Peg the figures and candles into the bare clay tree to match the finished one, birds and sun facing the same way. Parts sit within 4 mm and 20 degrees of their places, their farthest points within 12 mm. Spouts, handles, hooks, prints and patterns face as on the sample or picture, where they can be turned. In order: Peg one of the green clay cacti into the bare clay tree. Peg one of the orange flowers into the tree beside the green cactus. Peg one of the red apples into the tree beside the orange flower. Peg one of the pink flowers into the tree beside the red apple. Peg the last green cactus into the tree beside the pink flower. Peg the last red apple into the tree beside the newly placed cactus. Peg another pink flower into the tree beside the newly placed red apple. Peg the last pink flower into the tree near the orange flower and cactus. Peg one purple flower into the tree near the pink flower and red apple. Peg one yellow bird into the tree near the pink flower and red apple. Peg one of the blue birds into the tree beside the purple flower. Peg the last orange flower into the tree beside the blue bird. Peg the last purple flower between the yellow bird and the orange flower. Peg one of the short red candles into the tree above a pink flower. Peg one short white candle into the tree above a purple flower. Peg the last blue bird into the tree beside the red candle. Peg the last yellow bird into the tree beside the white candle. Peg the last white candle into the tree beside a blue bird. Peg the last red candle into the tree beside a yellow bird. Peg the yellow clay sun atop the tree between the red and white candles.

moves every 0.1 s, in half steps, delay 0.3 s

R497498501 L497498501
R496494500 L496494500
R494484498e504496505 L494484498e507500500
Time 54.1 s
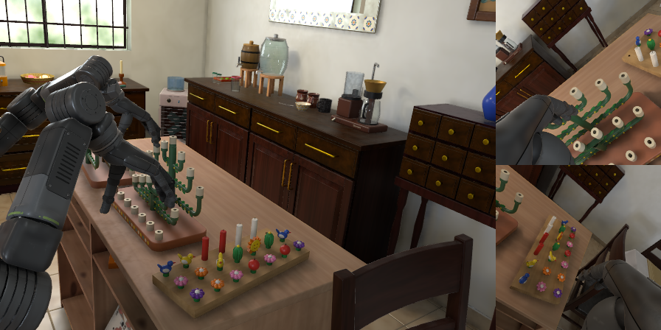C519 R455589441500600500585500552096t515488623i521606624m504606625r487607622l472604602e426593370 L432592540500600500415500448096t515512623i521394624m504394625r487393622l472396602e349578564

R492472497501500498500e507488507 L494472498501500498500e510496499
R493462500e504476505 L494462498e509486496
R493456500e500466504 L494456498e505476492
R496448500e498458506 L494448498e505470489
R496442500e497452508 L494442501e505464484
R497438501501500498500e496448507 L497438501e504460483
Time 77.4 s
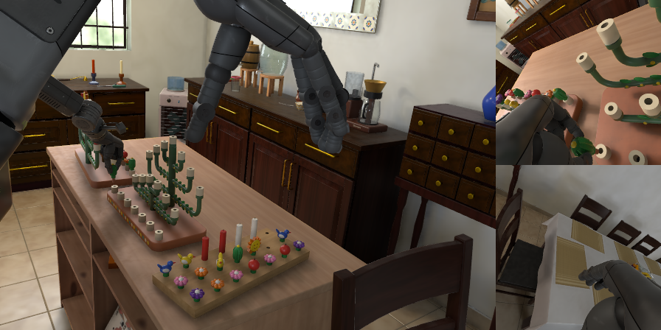C519 R505524345500600500599500516096t515488623i521606624m504606625r487607622l472604602e450531296 L403629585500600499469499405010t515471624i516437625m507455563r490458556l478458551e340534531

hold
hold
L506496498
hold
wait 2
L502500499
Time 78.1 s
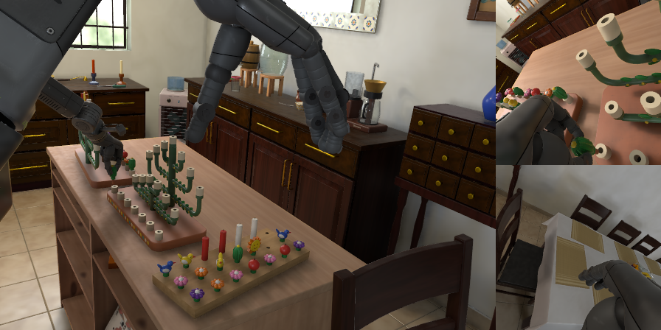C519 R505524345500600500599500516096t515488623i521606624m504606625r487607622l472604602e450531296 L403630586500600499469499405010t515471624i516437625m507455563r490458556l478458551e340534531

L504504500
L504506500501500502500
L505506502t502489497r500499500
L503508501
L503510501503500501500
L502510499
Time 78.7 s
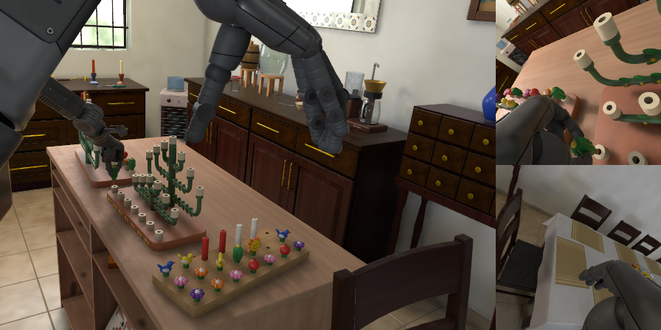C519 R505524345500600500599500516096t515488623i521606624m504606625r487607622l472604602e450531296 L403631586499600500469499405010t515471624i516437625m507455563r490458556l478458551e341535532

L502508499
L501508497
L501510497
L502510499
L502510499
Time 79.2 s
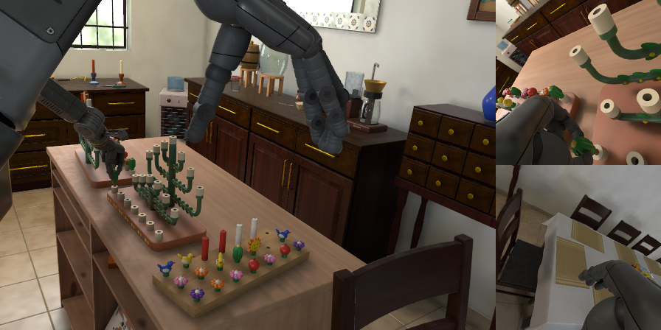C519 R505524345500600500599500516096t515488623i521606624m504606625r487607622l472604602e450531296 L404634586499600501469500405010t516470624i516437625m507455563r490457556l478458551e342537533

L502508499
L501508497
L501506497
L502498499
hold
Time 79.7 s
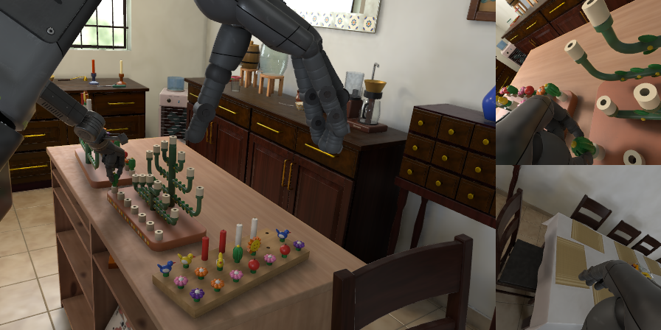C519 R505524345500600500599500516096t515488623i521606624m504606625r487607622l472604602e450531296 L404637586499600501469500405010t516470624i516437625m507455563r490457556l478458551e343538534

L500498500
hold
hold
hold
L502498499t500490498i500509498
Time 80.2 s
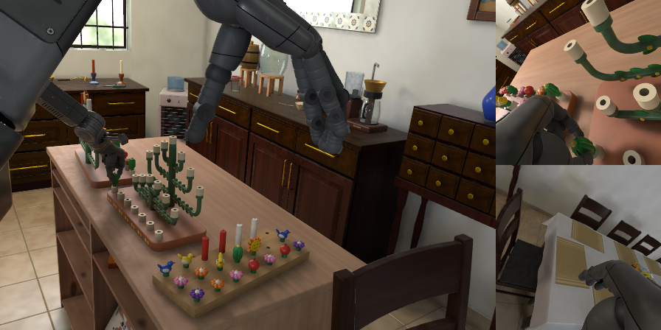C519 R505524345500600500599500516096t515488623i521606624m504606625r487607622l472604602e450531296 L404637586499600501469500405010t516470624i516437625m507455563r490457556l478458551e343538534

L502496499t500496499i500504499
Lt500501500i501500500
Li501499500
Lt500502500i500498500
L501494497t500502500i500498500
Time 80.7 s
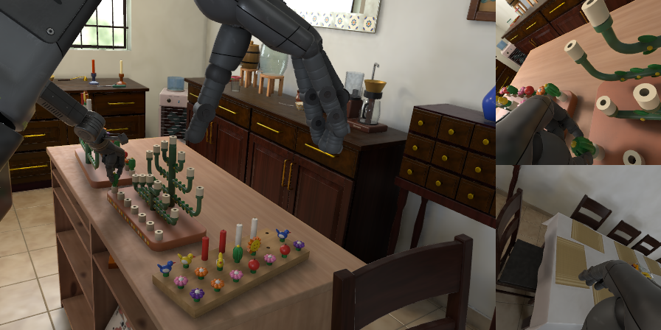C519 R505524345500600500599500516096t515488623i521606624m504606625r487607622l472604602e450531296 L404636586498600501469500405010t516471624i515436625m507455563r490457556l478458551e343538534

L501482497t500503500i500497500
L501466497m500500502r500501501l500501501
L502454499t500502500i500498500m500501505r500503503l500502504
L505454496t499502500i499498500m500502507r500502506l500501503
L514458487500502500500m500501507r500500505l501501505
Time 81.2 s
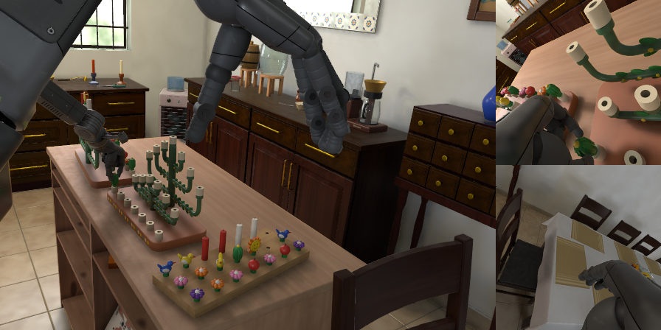C519 R505524345500600500599500516096t515488623i521606624m504606625r487607622l472604602e450531296 L404635586499600501469500405015t516474624i516433625m507455563r490457556l478458551e343538534

L526464474498504501500t499504500i499496500m500500506r500500503
L540464461498508501500t500506500i500494500m500500502r500500502l500500503
L552460449500512500500m500500502r500500502l500500502
L564456435500516500500m500500502r500500502
L572452425499520498500r500500502
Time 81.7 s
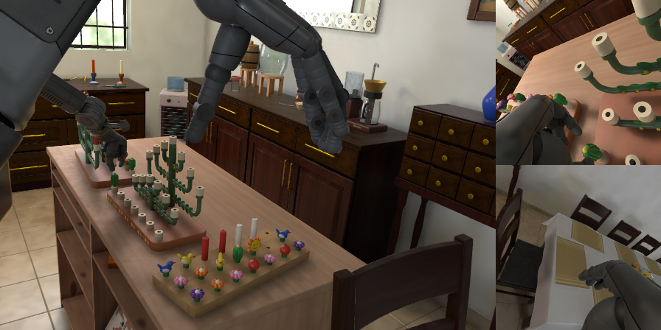C519 R505524345500600500599500516096t515488623i521606624m504606625r487607622l472604602e450531296 L406625583498600500468500405020t515477624i515429625m507457572r490459562l479460556e340533531

L577456421499522498500r500500502l500500501
L578460418499526498500
L581466415499528498500r500501501
L580470413497530499500l501501501
L578480412497532499500
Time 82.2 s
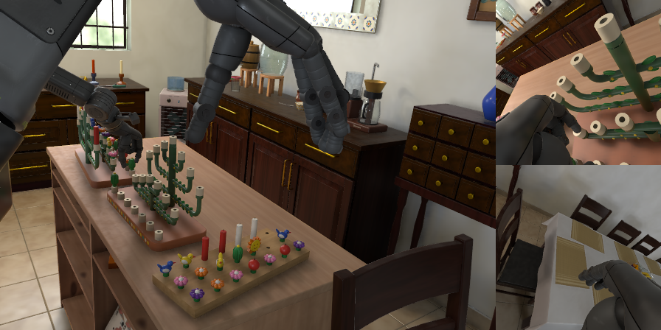C519 R505524345500600500599500516096t515488623i521606624m504606625r487607622l472604602e450531296 L423615567499600501454500411026t515482624i515425625m507457574r490459565l478460558e341532531

L575488411499532498500
L570498411499532498500
L566506415499530498500
L554512424497526499500
L545512437500522500500
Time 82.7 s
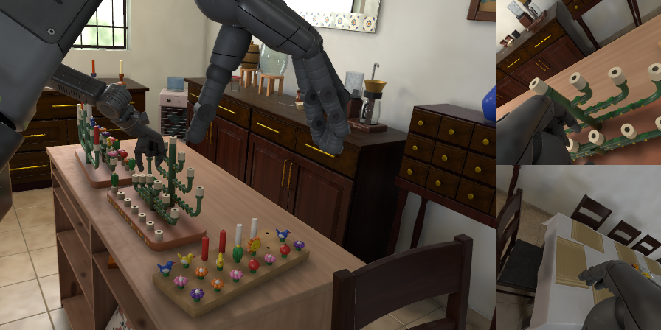C519 R505524345500600500599500516096t515488623i521606624m504606625r487607622l472604602e450531296 L442609546500600500432500426026t515482624i515425625m507457574r490460566l479461560e348537536

L542514441500522500500
L547516436500524500500
L554522424499528498500
L559524414500530500500
L560528407500532500500
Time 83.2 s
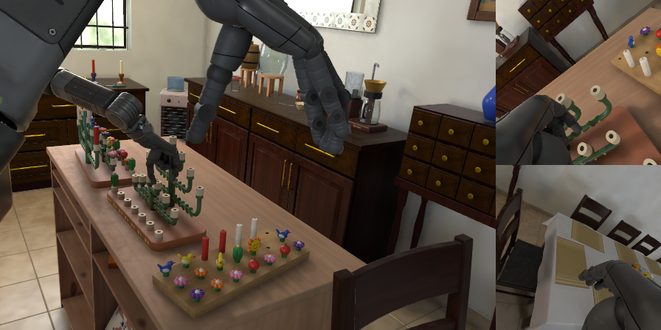C519 R505524345500600500599500516096t515488623i521606624m504606625r487607622l472604602e450531296 L454613528500600499418500442026t515482624i515425625m507457574r490460566l479461560e359547541

L562528401500532500500
L560530402500532500500e588568492
L560530402500530500500e591564485
L560530402500528500500e594566475
L559532400500526500500e591568467
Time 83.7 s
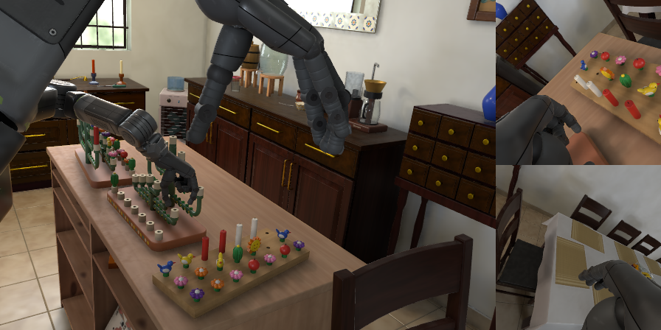C519 R505524345500600500599500516096t515488623i521606624m504606625r487607622l472604602e450531296 L468619507500600499406500466026t515482624i515425625m507457574r490460566l479461560e377565543

L556530402501526497500
L556530402501524497500
L555532405500520500500
L553530410500516500500
L545526422499514498500
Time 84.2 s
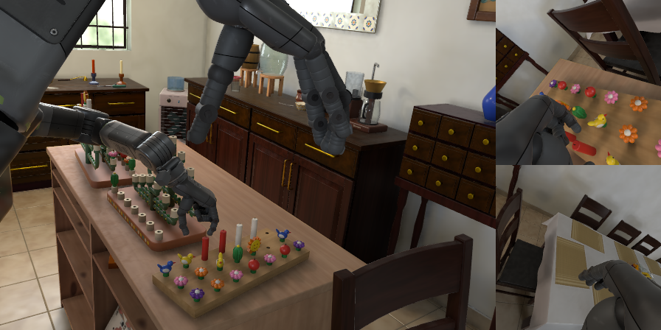C519 R505524345500600500599500516096t515488623i521606624m504606625r487607622l472604602e450531296 L483627483500600500401500488026t515482624i515425625m507457574r490460566l479461560e400580537

L536522437499510498500
L525518457499508498500
L515514469
L507506486
hold
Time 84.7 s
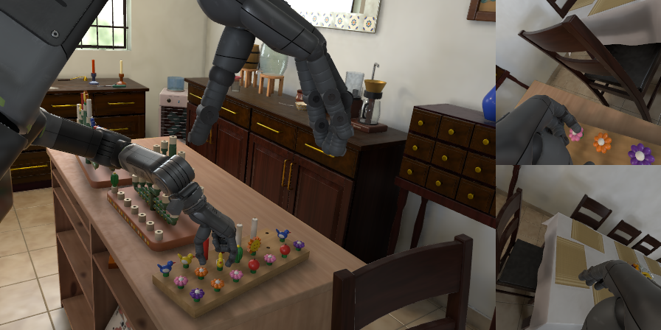C519 R505524345500600500599500516096t515488623i521606624m504606625r487607622l472604602e450531296 L495634463499600500400499501026t515482624i515425625m507457574r490460566l479461560e417591525

L498498501
L496498502500500500500
hold
L496506502e502496504
L494518502502500499500
L493532505
L494536502
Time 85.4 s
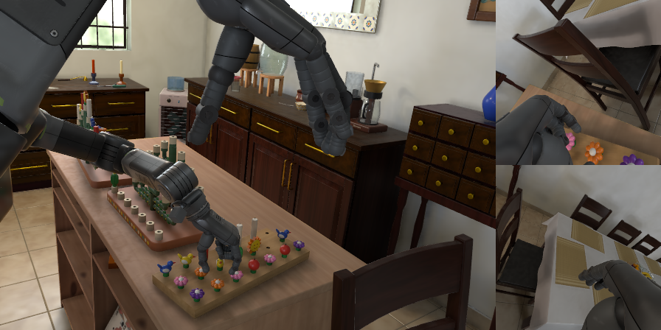C519 R505524345500600500599500516096t515488623i521606624m504606625r487607622l472604602e450531296 L496636461500600500400500502026t515482624i515425625m507457574r490460566l479461560e420593521

L496534502
L497524499
L498514501t500496500i500504500
L498506501
L498502501i500504500
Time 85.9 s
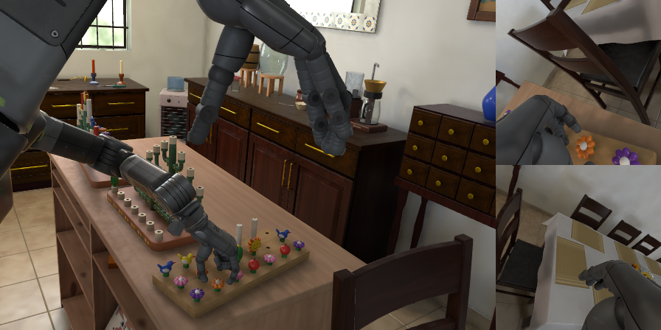C519 R505524345500600500599500516096t515488623i521606624m504606625r487607622l472604602e450531296 L496644461500600500400500502026t515482624i515425625m507457574r490460566l479461560e419595521

Lt500497500i500504500
Lt500497500i500504500
Li500504500
L498490501t500497500i500505500
L498476501t499500500i500501500
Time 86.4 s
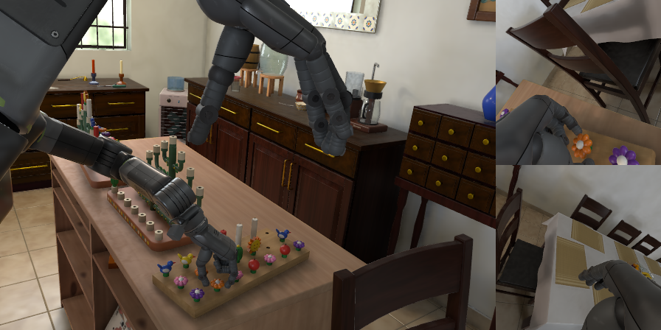C519 R505524345500600500599500516096t515488623i521606624m504606625r487607622l472604602e450531296 L496645461500600501400500502019t515477624i515430625m507457574r490460566l479461560e418596521

L498460501t500496499i500505498m500500499r500500499l500500499
L495450504t500491498i501509497m500500497r500500497l500500497
L489444516500496500500t501489498i501510498l501500497
L479438533500494500500t501489498m500500497r500500497
L468436553498490501500i501510498m500500497r500500497l501499497
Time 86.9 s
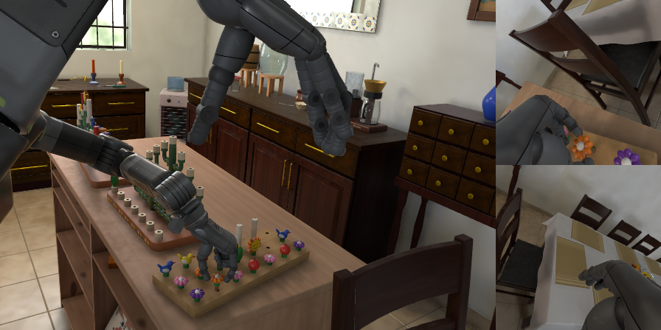C519 R505524345500600500599500516096t515488623i521606624m504606625r487607622l472604602e450531296 L496641461500600501400500502017t515476624i515433625m507457574r490460565l479461559e419595521

L457436571498488501500m500500497e452452549
L449438583498484501500i502511497m500500497r500500497e437446556
L445444589498482501500m500500497r500500497l500500498
L444454592498480501500
L441458595498480501500t501489498m500500497r500499498l500500498
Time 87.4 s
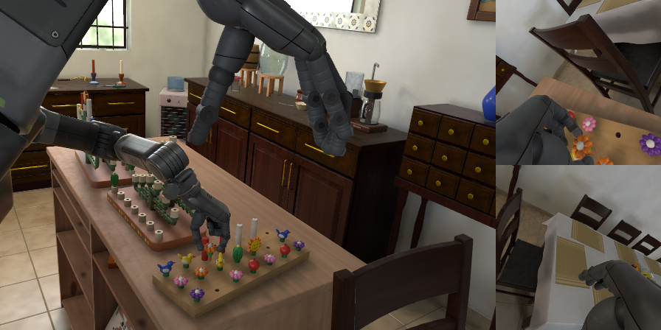C519 R505524345500600500599500516096t515488623i521606624m504606625r487607622l472604602e450531296 L489626472500600500400500495016t515475624i515433625m507457569r490460561l479460555e413587529

L441464595498478501500
L440470598497476499500
L439480596497474499500m500499498r499499499l500499499
L437488597500474500500
L436492595500474500500
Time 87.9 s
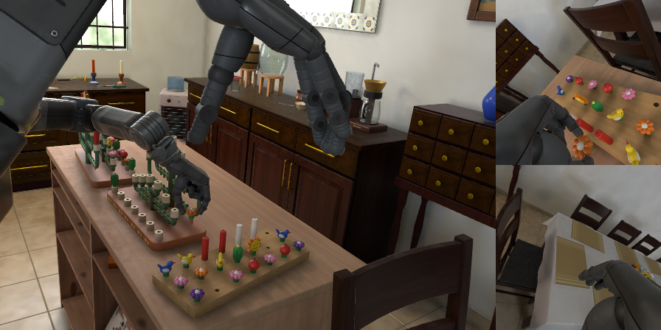C519 R505524345500600500599500516096t515488623i521606624m504606625r487607622l472604602e450531296 L475615495500600498403500478016t515475624i516433625m507457565r491459558l479460552e393574541

L435494596500474500500m500499499r500499499l500499499
L431492593500472500500
L430492589501472502500
L428490590501472502500e425432473
L426492591501472502500e426438469
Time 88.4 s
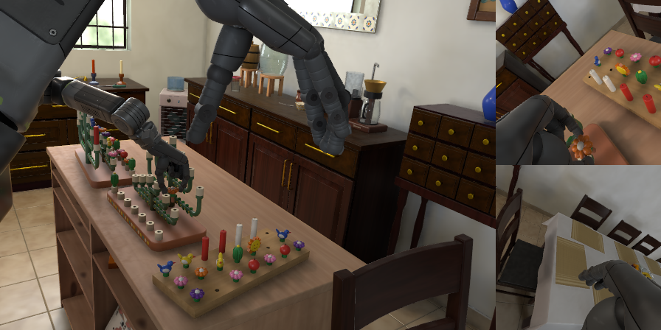C519 R505524345500600500599500516096t515488623i521606624m504606625r487607622l472604602e450531296 L460613519501600497410500456017t515475624i516433625m507455563r490458557l478459551e368555543

L425494589501472502500e436446467
L425500584501472502500
L424506585503474501500
L427516584503476501500
L425526583503476503500
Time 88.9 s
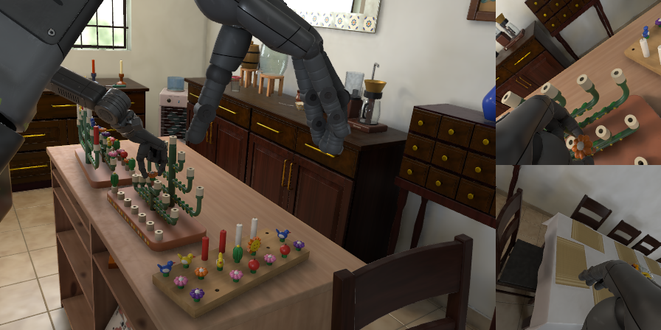C519 R505524345500600500599500516096t515488623i521606624m504606625r487607622l472604602e450531296 L442612541501600498423499436017t515475624i516433625m507455563r490458556l478458551e349538537

L427536579502478504500
L430542576501480502500
L435550572501484502500
L445552559503486501500
L458554544503490501500
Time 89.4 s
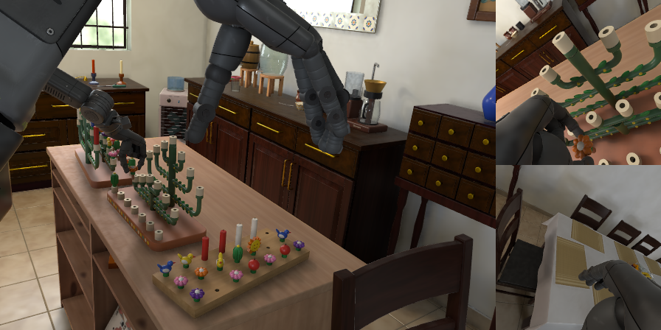C519 R505524345500600500599500516096t515488623i521606624m504606625r487607622l472604602e450531296 L423618561500600499437499422017t515475624i516433625m507455563r490458556l478458551e341530530

L475546528500492500500
L487538514500496500500
L496524506
L500510500
hold
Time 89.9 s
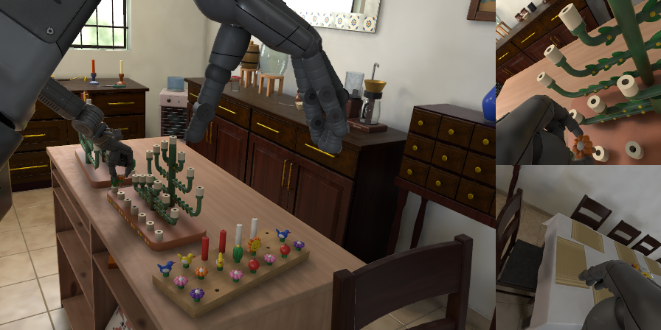C519 R505524345500600500599500516096t515488623i521606624m504606625r487607622l472604602e450531296 L412630574500600499445499416017t515475624i516433625m507455563r490458556l478458551e340533531

hold
Lt502489498r500499499
L502498499
L503502501
L503506501
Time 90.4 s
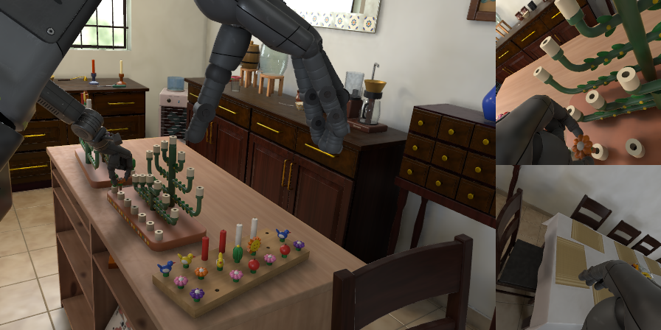C519 R505524345500600500599500516096t515488623i521606624m504606625r487607622l472604602e450531296 L411633574500600500445500416017t515475624i516433625m507455563r490458556l478458551e341535532

L504508498
L502510499
L502510499
L501510497
L501510497
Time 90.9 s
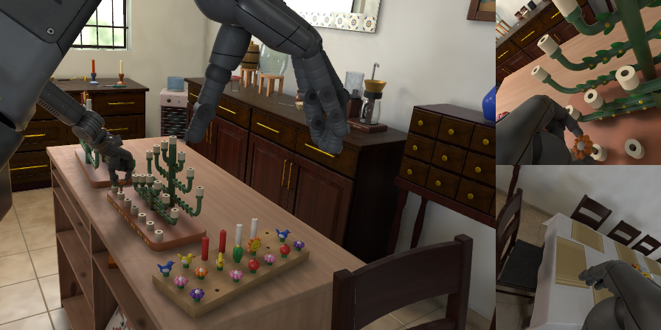C519 R505524345500600500599500516096t515488623i521606624m504606625r487607622l472604602e450531296 L412634574500600500445500416017t516475624i516433625m507455563r490457556l478458551e341536533

L502510499
L502510499
L502510499
L502508499
L501508497
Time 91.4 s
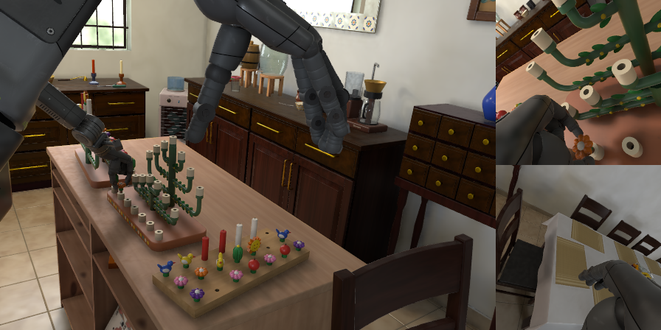C519 R505524345500600500599500516096t515488623i521606624m504606625r487607622l472604602e450531296 L412637574500600500445500416017t516475624i516433625m507455563r490457556l478458551e342538534

Li501509498
L501502497
hold
hold
Lt500495499i500505499
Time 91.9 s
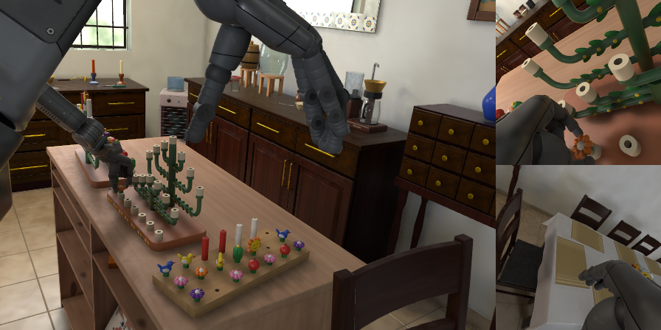C519 R505524345500600500599500516096t515488623i521606624m504606625r487607622l472604602e450531296 L412639574500600500445500416017t516475624i516433625m507455563r490457556l478458551e343539534

L500498500t500501500i500501500
Li500499500
Lt500502500i500498500
Lt500502500i500498500
L502496499t500503500i500497500
L504480498t500504500i500495500m500501504r500501504l500501503
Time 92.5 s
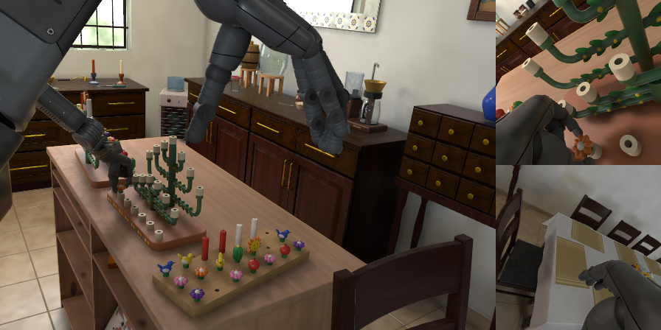C519 R505524345500600500599500516096t515488623i521606624m504606625r487607622l472604602e450531296 L412639574500600500445500416019t516477624i515431626m507455563r490457556l478458551e343539534

L503464497m500502507
L508452488t499502500m500501508r500502507l501502506
L514448477500502500500t499499500i500501500m499500507r500501504l500501503e483480486
L526440460500504500500i500501500
L537432449500508500500m500500503r500500502l500500502
L550426435500510500500
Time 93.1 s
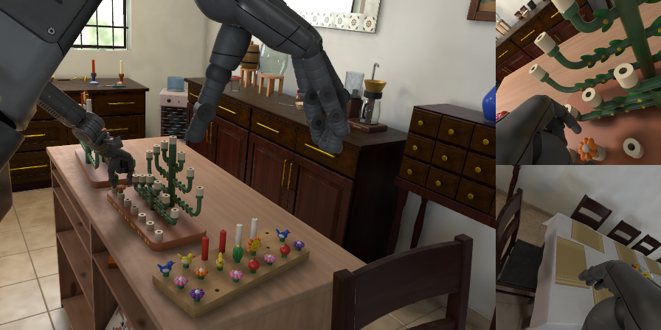C519 R505524345500600500599500516096t515488623i521606624m504606625r487607622l472604602e450531296 L412634574500600500445500416025t516481624i515426625m507457569r490459560l478460554e341536533

L560426426500514500500m500500501r500500502
L566432421500516500500r500500502l500500502
L573438421498516501500
L580450422498518501500
L587460423499518498500l501500501
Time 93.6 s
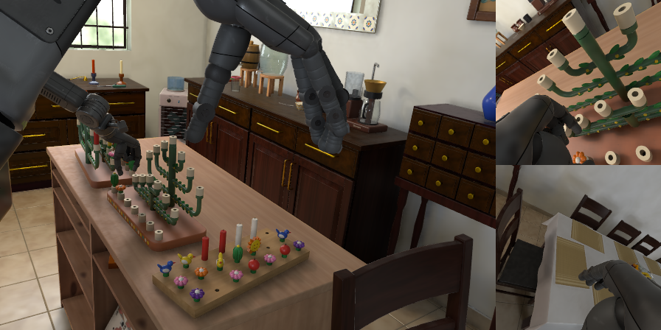C519 R505524345500600500599500516096t515488623i521606624m504606625r487607622l472604602e450531296 L422618561500600500440500420024t515480624i515426625m506456574r490459564l478460558e339531530

L594474425499520498500
L599484427499520498500
L601496432500520500500
L604504433500522500500
L603512436500522500500
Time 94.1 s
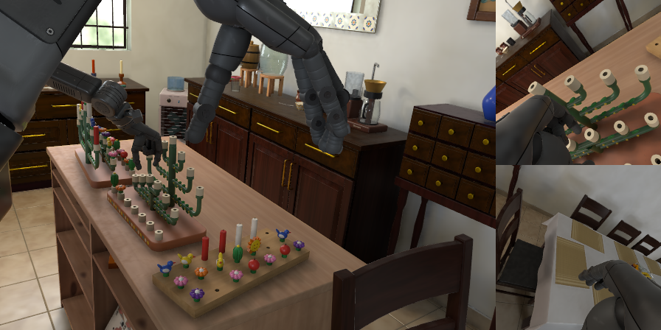C519 R505524345500600500599500516096t515488623i521606624m504606625r487607622l472604602e450531296 L441607542500600500428500430024t515480624i515426625m506456574r490459566l479461560e348537536

L600516444500520500500
L593516453500518500500
L584516462499516498500
L588520466499518498500e584556488
L595524468501518497500e590552481
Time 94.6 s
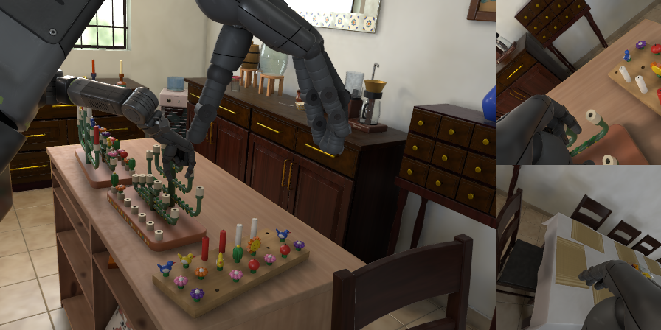C519 R505524345500600500599500516096t515488623i521606624m504606625r487607622l472604602e450531296 L466608526500600499417500444024t515480624i515426625m506456574r490459566l479460560e372559544

L603528466502518499500
L609532464502518499500
L610532463500518500500
L610534463500518500500
L611532465501516497500
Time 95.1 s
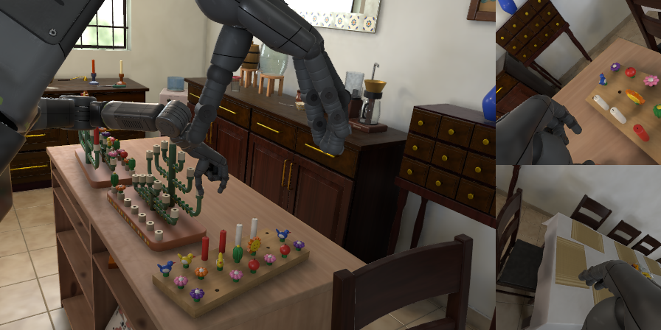C519 R505524345500600500599500516096t515488623i521606624m504606625r487607622l472604602e450531296 L489614518500600499410499457024t515480624i515426625m506456574r490459566l479460560e395574540

L609534466501514497500
L605536466501512497500
L601534467501510497500
L588532471501506497500e573502436
L571530478501504497500
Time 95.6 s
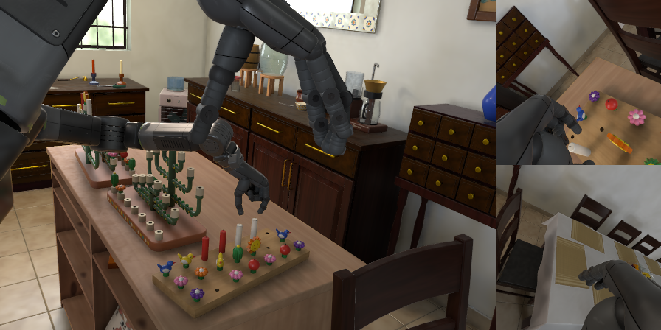C519 R505524345500600500599500516096t515488623i521606624m504606625r487607622l472604602e450531296 L517623509499600499404499471024t515480624i515426625m506456574r490459566l479460560e419583527

L548524486
L530520494
L514510498
hold
hold
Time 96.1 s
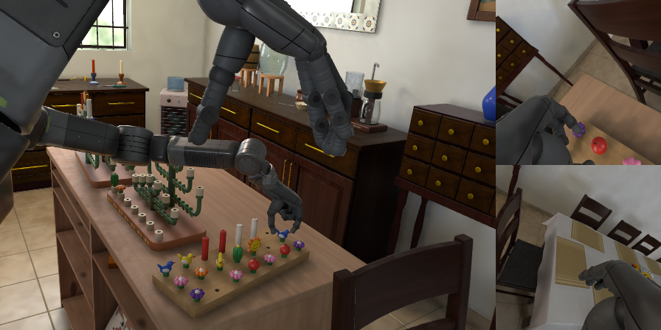C519 R506524345500600500599500516096t515488623i521606624m504606625r487607622l472604602e450531296 L537631502499600500403499476024t515480624i515426625m506456574r490459566l479460560e436585512

hold
hold
L496498502
L494498502
L493498503
hold
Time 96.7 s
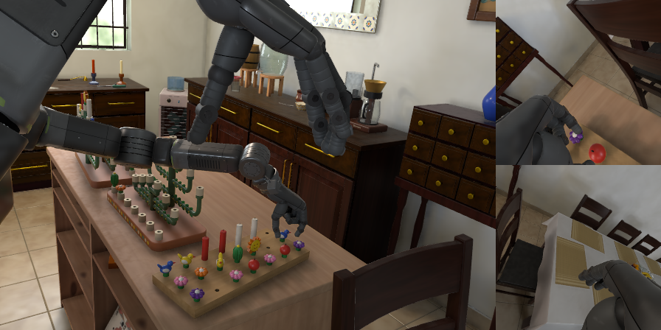C519 R505524345500600500599500516096t515488623i521606624m504606625r487607622l472604602e450531296 L539632502500600500403500476024t515480624i515426625m506456574r490459566l479460560e438585510

hold
L498498501
hold
L500502500
L500512500
L500524500
L499530498
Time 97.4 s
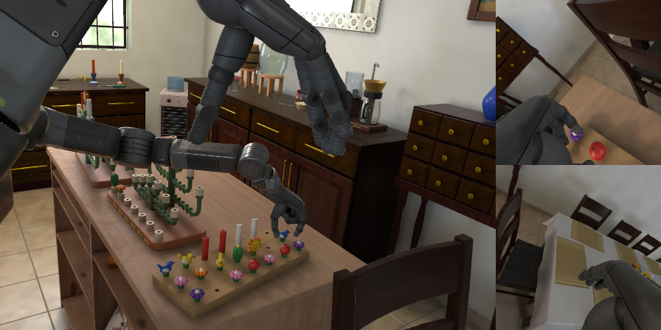C519 R505524345500600500599500516096t515488623i521606624m504606625r487607622l472604602e450531296 L538633502500600500403500476024t515480624i515426625m506456574r490459566l479460560e437585511

L499530498
L498532501
L496532502
L498528501
L498518501t500496500i500504500
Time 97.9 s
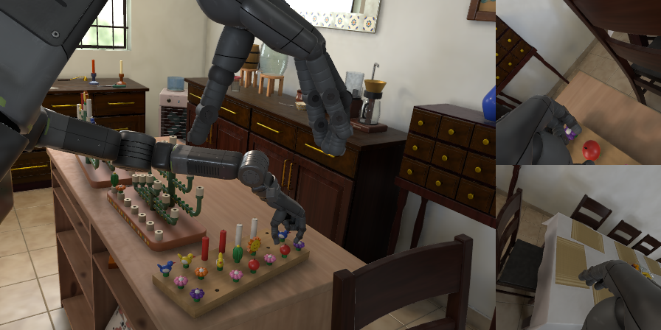C519 R505524345500600500599500516096t515488623i521606624m504606625r487607622l472604602e450531296 L539638502500600500403500476024t515480624i515426625m506456574r490459566l479460560e437587509

L498510501t500495500i500505500
Lt500495500i500505500
Lt500495500i500505500
Lt500496500i500505500
Lt500496500i500506500
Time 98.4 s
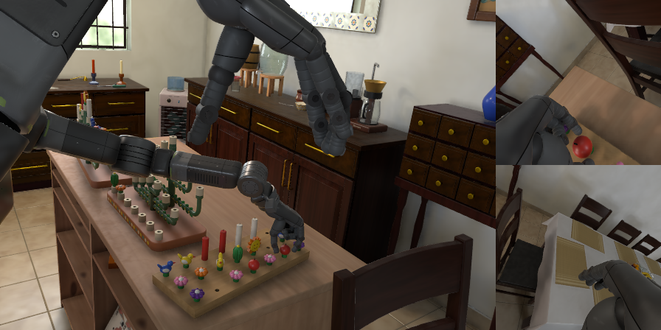C519 R505524345500600500599500516096t515488623i521606624m504606625r487607622l472604602e450531296 L539644502500600500403500476019t515477624i515429626m506456574r490459566l479460560e437590507

L497494499t500498499i500503499
L498480501t501493498i501507498m500500499r500500499l500500499
L498464501t501489497i501510497m500500497r500500497l500500497
L496450502t501488497i501511497
L488442503t501488497m500500497r500500497
